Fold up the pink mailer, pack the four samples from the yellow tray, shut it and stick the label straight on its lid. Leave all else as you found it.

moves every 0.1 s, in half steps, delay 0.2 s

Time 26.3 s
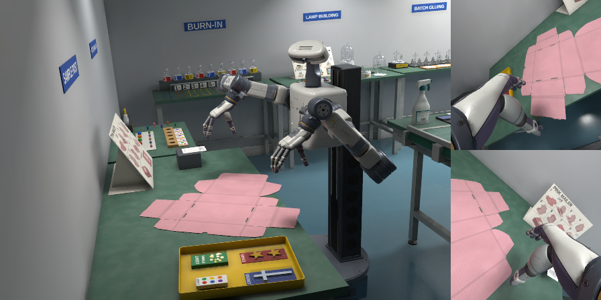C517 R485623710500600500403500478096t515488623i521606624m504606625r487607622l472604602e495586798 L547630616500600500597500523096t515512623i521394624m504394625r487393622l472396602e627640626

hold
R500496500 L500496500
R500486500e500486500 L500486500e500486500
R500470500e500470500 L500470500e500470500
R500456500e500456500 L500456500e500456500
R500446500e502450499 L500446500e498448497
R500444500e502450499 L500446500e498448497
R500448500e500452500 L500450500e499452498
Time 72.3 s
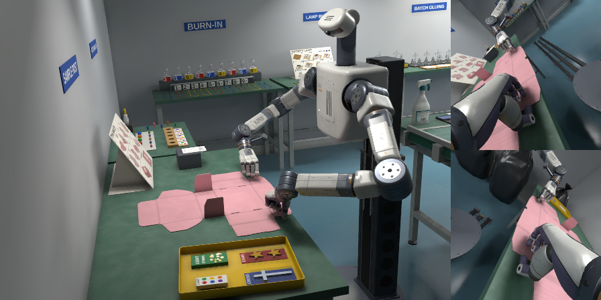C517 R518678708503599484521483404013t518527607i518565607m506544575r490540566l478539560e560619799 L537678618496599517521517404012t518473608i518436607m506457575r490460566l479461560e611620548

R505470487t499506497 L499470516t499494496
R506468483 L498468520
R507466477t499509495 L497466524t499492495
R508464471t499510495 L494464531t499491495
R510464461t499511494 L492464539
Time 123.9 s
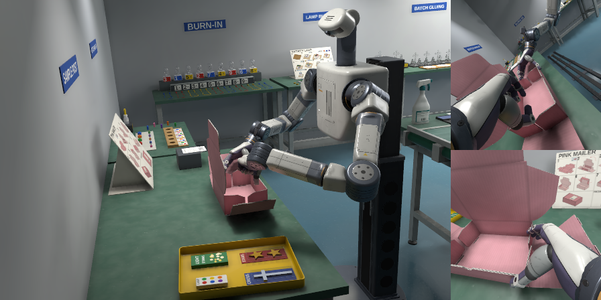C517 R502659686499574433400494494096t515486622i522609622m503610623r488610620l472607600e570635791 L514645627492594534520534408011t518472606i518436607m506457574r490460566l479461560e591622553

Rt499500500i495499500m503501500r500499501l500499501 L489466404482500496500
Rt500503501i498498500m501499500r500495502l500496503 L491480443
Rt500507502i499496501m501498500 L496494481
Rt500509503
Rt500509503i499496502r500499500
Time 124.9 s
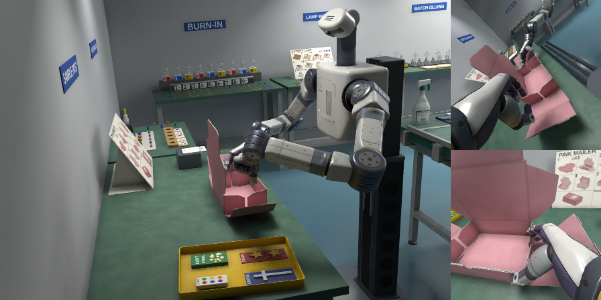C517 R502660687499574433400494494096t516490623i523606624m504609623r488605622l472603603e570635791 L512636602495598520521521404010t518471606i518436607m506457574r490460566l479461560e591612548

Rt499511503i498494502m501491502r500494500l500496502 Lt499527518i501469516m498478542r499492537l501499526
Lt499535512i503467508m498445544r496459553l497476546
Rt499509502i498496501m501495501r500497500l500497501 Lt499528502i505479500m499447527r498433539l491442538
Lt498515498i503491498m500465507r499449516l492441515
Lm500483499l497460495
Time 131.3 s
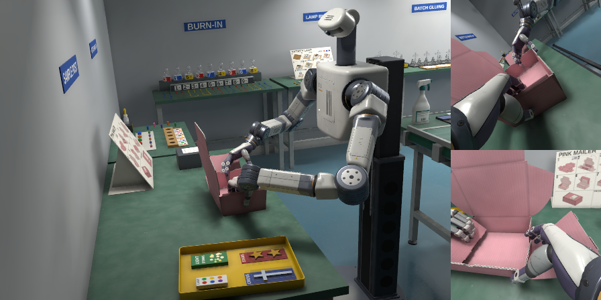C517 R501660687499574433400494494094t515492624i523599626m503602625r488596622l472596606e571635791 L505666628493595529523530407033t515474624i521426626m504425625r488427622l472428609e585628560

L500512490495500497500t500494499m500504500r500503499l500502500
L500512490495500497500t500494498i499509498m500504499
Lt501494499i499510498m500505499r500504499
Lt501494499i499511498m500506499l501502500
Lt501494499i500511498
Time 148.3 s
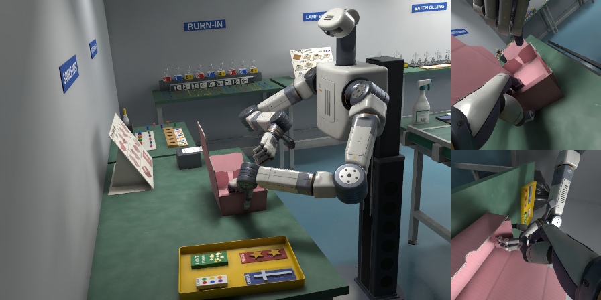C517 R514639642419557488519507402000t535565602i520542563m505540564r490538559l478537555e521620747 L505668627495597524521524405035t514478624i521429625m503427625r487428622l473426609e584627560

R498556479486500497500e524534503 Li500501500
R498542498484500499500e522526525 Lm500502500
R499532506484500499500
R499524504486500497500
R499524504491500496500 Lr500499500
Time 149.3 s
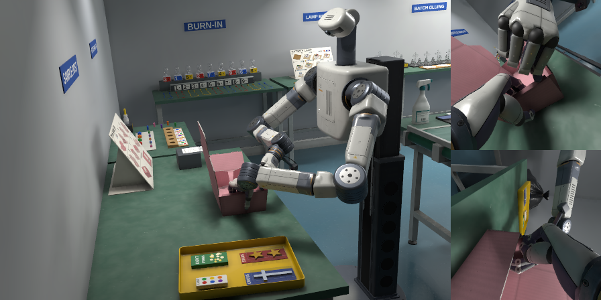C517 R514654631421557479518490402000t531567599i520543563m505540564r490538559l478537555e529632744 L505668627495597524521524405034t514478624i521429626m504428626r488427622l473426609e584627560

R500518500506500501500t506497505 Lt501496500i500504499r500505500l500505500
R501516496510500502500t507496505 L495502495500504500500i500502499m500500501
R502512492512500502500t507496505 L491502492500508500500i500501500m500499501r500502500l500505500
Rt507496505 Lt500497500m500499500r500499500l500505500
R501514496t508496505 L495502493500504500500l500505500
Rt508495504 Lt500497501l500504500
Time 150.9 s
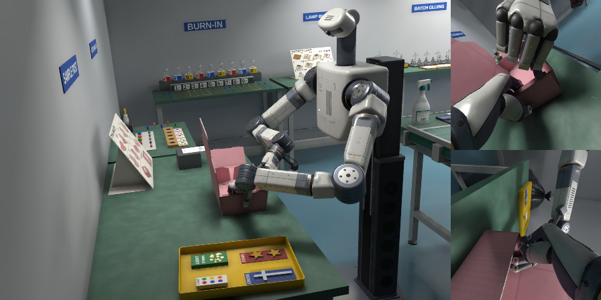C517 R515653629420557481518493402000t534566601i520543563m505540564r490538559l478537555e528631742 L505668625496597524517524404015t515464623i521434625m504433624r487433621l473433609e583627560

hold
hold
R504508503508500502500t508494505 L500500502
R506500501510500502500t508493505 L503500505498498500500
R506492499514500503500 L503502505494498499500
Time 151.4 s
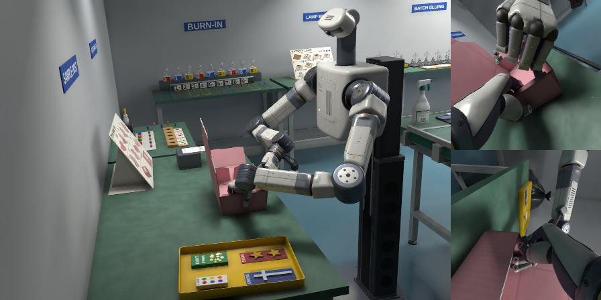C517 R515653630420558481518493402000t535566601i520543563m505540564r490538559l478537555e528631742 L505668625496597524517524404015t515464623i521435625m504434624r488434621l473435609e583627560

R505488497518500504500t506495503 L502504502490500498500
R502490498515500505500 L502506502491500496500
Rt503499500 L500504502490500498500
Rt498502499 L502506502
Rt497503498
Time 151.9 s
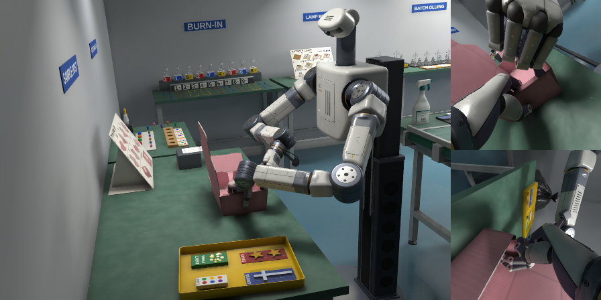C517 R515651629419557487518504402000t541560605i520542563m505540564r490538559l478537555e525628737 L505668625497599517518517403014t515463623i521435625m504434624r488434621l473435609e582626560

Rt494504497
Rt495504497
hold
hold
Lt503475488r500505498l500502500
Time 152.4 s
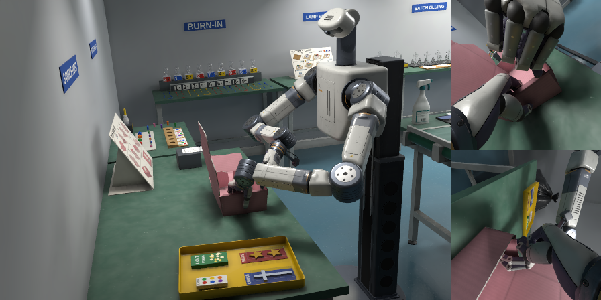C517 R515651630419557487518504402000t536564602i520542563m505540564r490538559l478537555e525628737 L505668625497599516518516403014t515463623i521435625m504434624r488434621l473435609e581625560

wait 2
R494476519504500501500 L498504500500498498500t504470485i500521492m501507498l500500499
R488450540508498502500 L496500499
R475434554510498502500 L496498499i499521492l500501500
R466440556510500502500 L496496499500498500500
R460444555510500502500
R461450551510500502500e478442547 L498496498
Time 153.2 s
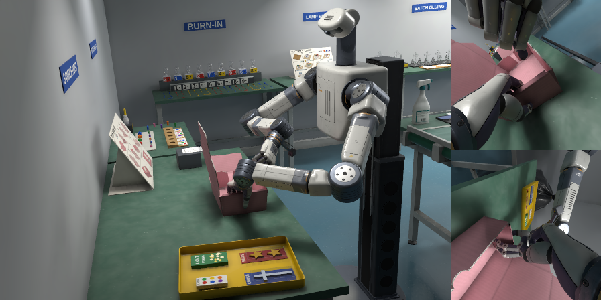C517 R512642637418557489519509402000t535565602i520542563m505540564r490538559l478537555e522623742 L505668625498599516518516403013t516463623i521435625m505434624r488435621l473435609e581625560

R473466535 L500496500
hold
hold
hold
hold
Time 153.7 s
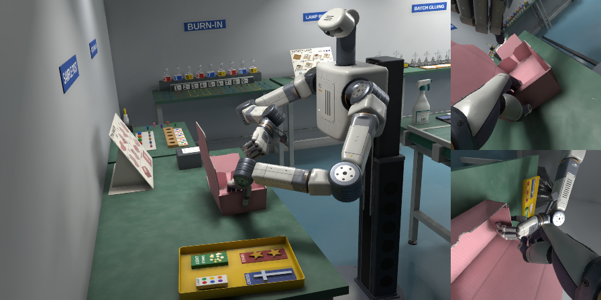C517 R506633646418556492519514403000t535565602i520542563m505540564r490538559l478537555e518612750 L505668625497599516519516403013t516463622i521435625m505434624r488435621l472436609e581625560

hold
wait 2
R473506535498500500500 L498502500500498500500t503473487i499518493l501501500
R447512573494498501500 L496502499500496500500t501481492i499514495m500504498r500503499
R429518602489498502500 L496502501500496500500t501486495i500511497m500502499l501500500
R428518604487498504500 Lt500489496i500509497m500501499r500502500
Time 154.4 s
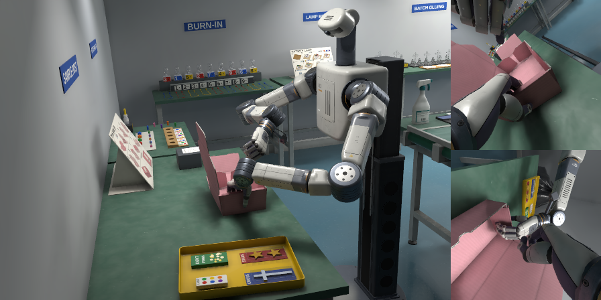C517 R505634647418556492519513403000t535565602i520542563m505540564r490538559l478537555e518612752 L505668625497599516519516403013t516463623i521435625m504434624r488435621l473436609e581625560

R429516600489498504500 Lt500491498i500508498m500501500
R430516596489498504500 Lt500492498r500501500l499500500
R428520594489498504500 Lt500493498m500501500r500502500
R427530589485498501500 Lt500493498i500508498m500500499
R430554563482500500500 Lt499494498i500507498
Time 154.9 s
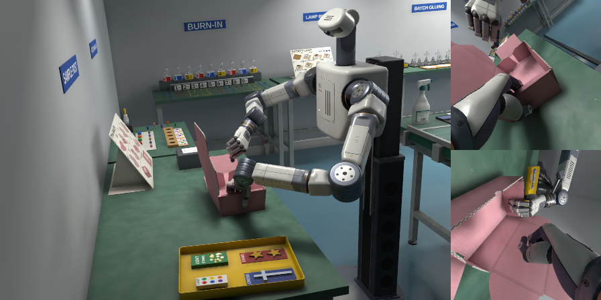C517 R488637670417554486520505402000t535565602i520542563m505540564r490538559l478537555e531607782 L504668625497599515521516403016t515465624i521434625m504434624r487435621l473436609e581625560

R440576535480500498500 Ll500499500
R464574509486500497500 Lt500492498m500501501l500501500
R483550503 Lt500492498l500501500
R500528500
R508518500 Lm500502500l500501500
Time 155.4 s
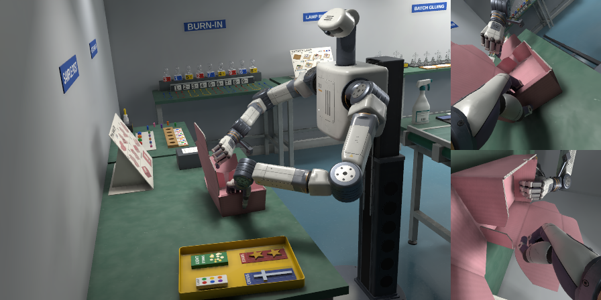C517 R473651684417552478521492402000t535565602i520542563m505540564r490538559l478537555e540609791 L504668625497599515521516403017t515466624i521434625m504433624r487435622l472435609e581625560

R510514500 Li500507498
R512514502500500500500
R511514504
R509514504
R505514503t502499502
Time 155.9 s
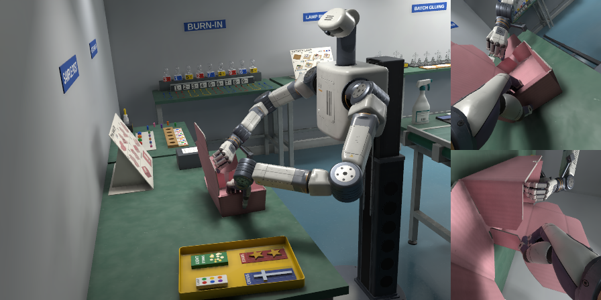C517 R474655684417551478521491403000t533566601i520543563m505540564r490538559l478537555e542612790 L504668625497599515521516403017t515466624i521435625m504434625r487435622l472437609e581625560

R504512503t502498502
Rt502498503
Rt502497503
Rt503497503
Rt503497503
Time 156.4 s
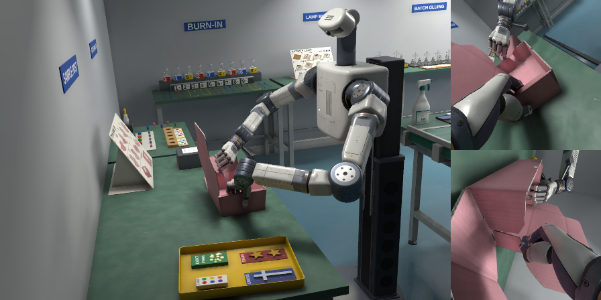C517 R476656684417551477521491403000t533567600i520543563m505540564r490538559l478537555e543613791 L504668625497599515521516403016t515466624i521435625m504434625r487435622l472437609e581625560

Rt503497504
Rt503496504
hold
R492502498502498500500 L498498500502498500500t500496499i500503499
R487486493502496500500t504496504 L496496499506494501500t501500500i500500501m500501500r500500501
R478478489502496500500 L496496497508494502500t500502500i500498500m500498500r500498500l500498500
R466482487 Lt500504500i500496500m500495500r500496500l500496500
R470496488500498502500t498501499 Lt500509500i500492500m500492500r500492499l500492500
R481510494t497502497 L500500500t500510500i500492500m500493500r500493499l500490500
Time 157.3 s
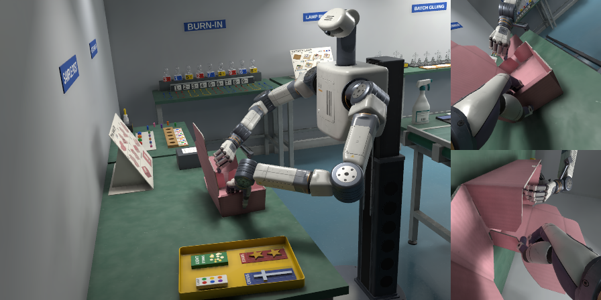C517 R474653683418552476523491403000t537563604i520543563m505540564r490538559l478537555e540610790 L504667625496598518523519405020t515469624i521434626m504434625r487434622l472436609e582626560

R494516499 Lt500507500i500493500m500496500r501494499
R502516500 Lr500499500
R506514501t500501500 Li500501500r500501500
R509516504 Li500505500
R509516504 Lr500502500
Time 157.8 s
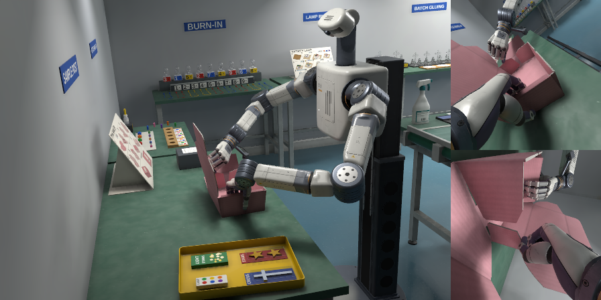C517 R470654682418551475524491403000t534565601i520542563m505540564r490538559l478537555e538610788 L504667625496598519523520405040t515479624i521423625m504424625r488425621l472425609e582626560

R505516503
R504514503t502499502 Li500503500r500501500
R500512502t502498502 Lm500503500
Rt503498503
Li500503499
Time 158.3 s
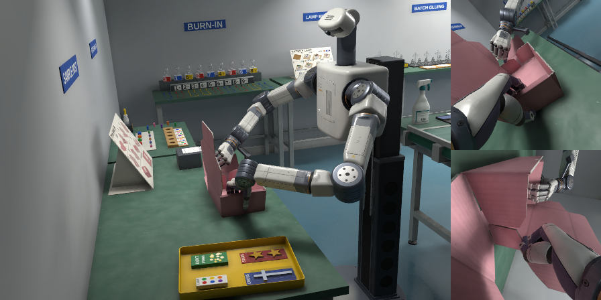C517 R472656682418551475524491403000t533567600i520543563m505540564r490538559l478537555e539611789 L504667625495598519523520405039t515479624i521426626m504425625r487427621l472425609e582626560

Rt503497503
Li499503499
Rt503496503
R496510501t503496504 Lm500502500
R493500496
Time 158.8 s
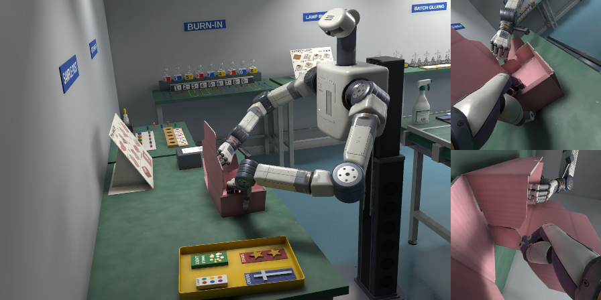C517 R473656682418551474524491403000t534567600i520543563m505540564r490538559l478537555e539611789 L504667625496598519523519405037t515479624i521428625m504427625r487427621l472425609e582626560

R491490492502502500500
R493476493t502496504
R503466496 Li501502500
R524446503497504495500
R544436507494508491500t499502498
R545446509487514483500t498503497
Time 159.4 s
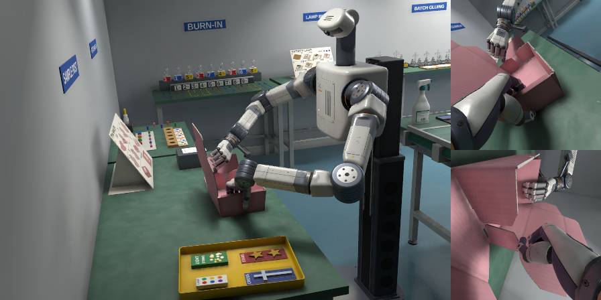C517 R472652681418551476523491403000t536563605i520542563m505540564r490538559l478537555e538609789 L503667625496598519523520405036t515479624i521428625m504428626r487427621l472425609e582626560

R536468505484518476500
R524486503481520472500 Lm499501499
R518490500482520470500e507508504
R516494501482522470500
R516494501482522470500 Li500500501
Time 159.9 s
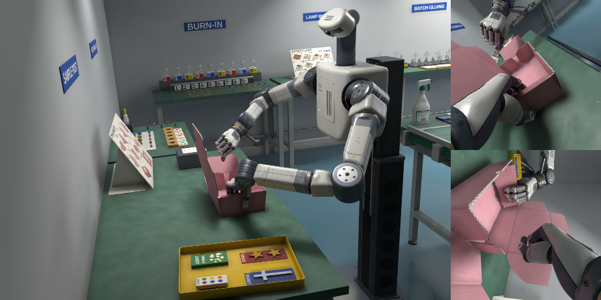C517 R480642682424561479510479403000t535565602i520542563m505540564r490538559l478537555e542608793 L504667625496598519524520405036t515479624i521429625m504428625r487427621l472425609e582626560

R516496499481522472500 Lm501500500
R515496499479522471500 Li499500500
R515496499479522471500
R514498501481520472500
R512500500481520472500
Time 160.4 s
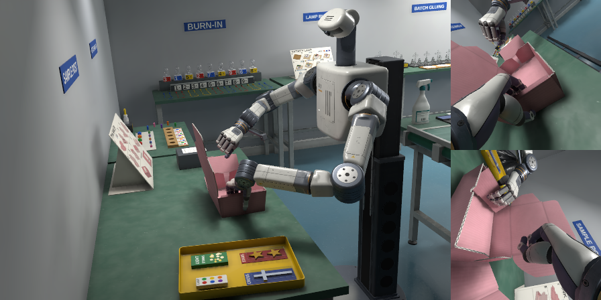C517 R485641683437575481486464408000t535565602i520542563m505540564r490538559l478537555e544611793 L504667625496598519523520405036t515479624i521428626m504428625r487427621l472425609e582626560

R512500500481520472500
R512500500482522470500
R512498502482522470500 Lm500500501
R512500502482522470500
R512500502481522472500 Li501501500
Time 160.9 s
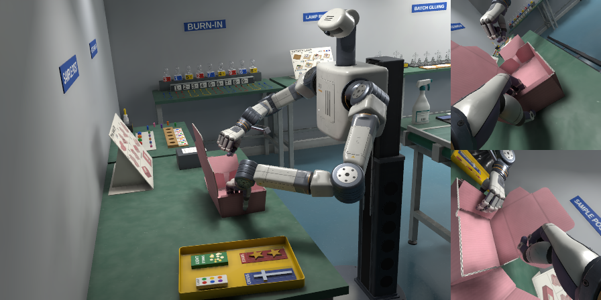C517 R489641683455586477458456420000t535565602i520542563m505540564r490538559l478537555e546616792 L504667625496598519523519405037t515479624i520428626m504428625r487427621l472425609e582626560

R512502500481522472500
R510502500481520472500
R510502502482520470500
R510502502482522470500 Lm500500499
R512504502482522470500
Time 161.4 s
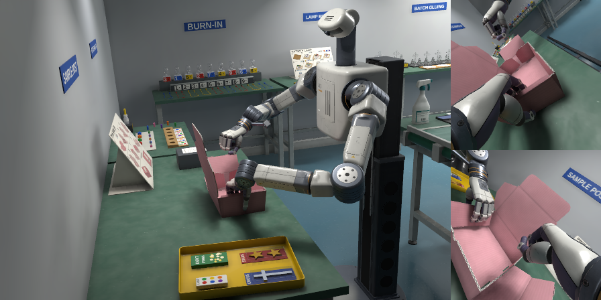C517 R492641683470591470437458435000t535565602i520542563m505540564r490538559l478537555e548619791 L504667625496598519523520405037t515479624i521428626m504427626r487427621l472425609e582626560

R510504502481522472500 Lm500501499
R510504502481520472500 Lm500501500
R510504502481522472500 Li499501499
R510506502481522472500e510508500
R510508502482522470500
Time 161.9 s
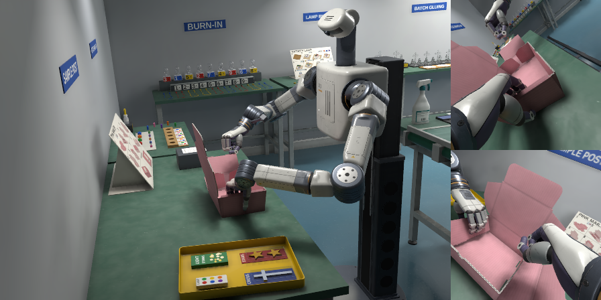C517 R495642683486590459417467455000t535565602i520542563m505540564r490538559l478537555e551622791 L504667625496598519524520405037t515479624i521428626m504427625r487427621l472425609e582626560

R507508504481520472500
R505510503479520471500
R504512503479522471500
R500514502482522470500
R500518502482522470500 Li501500500
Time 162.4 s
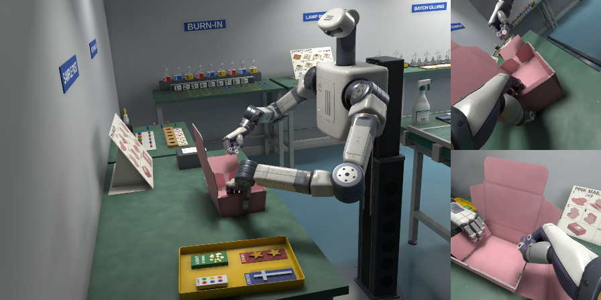C517 R498644683499584446405483475000t535565602i520542563m505540564r490538559l478537555e554625791 L504667625496598519523520405037t515479624i521428625m504428625r487427621l472425609e582626560

R498516502483520472500
R500512502489512482500 Li501500501
hold
R500502500
Li499501500
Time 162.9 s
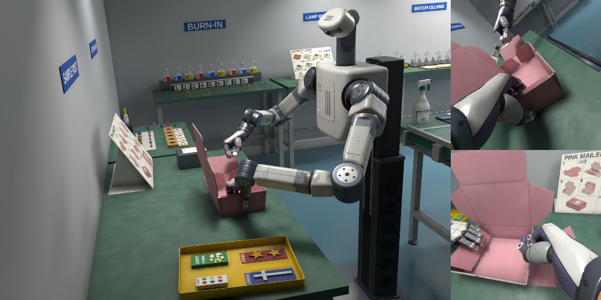C517 R498646683508575434400503492000t535565602i520542563m505540564r490538559l478537555e556628790 L504667625496598519523520405037t515479624i521427625m504428625r487427621l472425609e582626560

hold
Rt500498502i500499505
Rt501481516i501503528m500502514r500499506l500500501 Li500501499
Rt494447524i502534551m500521540r499506532l500498515
Rt485419511i503573543m499560549r496541554l497516543
Rt484423491i501576516m499579529r496580542l493560545 Lm499501500
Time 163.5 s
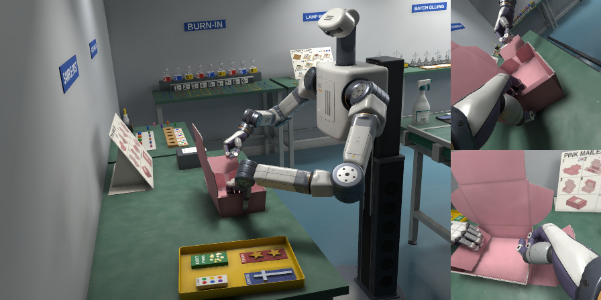C517 R498647683508575434400504492000t535554613i521541582m505540573r490537563l478537556e556628790 L504667625496598519523519405037t515479624i521428625m504428625r487427621l472425609e582626560

Rt486449481i498548494m499563505r498579514l489585513
Rt493477484i498524489m499531493r501548493l494569485
Rt497492493i499511494m500515494l498532479
Rt503497498m500508496r501510494
Rt503499499l500503497 Lm501500500
